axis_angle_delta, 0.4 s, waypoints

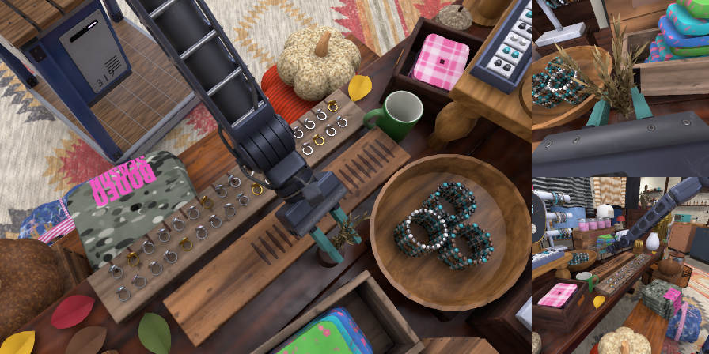R 1167 -192 118, 88 -9 -47, -10 -99 0, 36. Camera 1151 -394 754, -24 31 -92, 77 64 1

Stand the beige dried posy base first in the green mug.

position: -0.3 0.1 3.4; rotation: -0.40 -0.91 0.10 0.1; gripper: 3.1
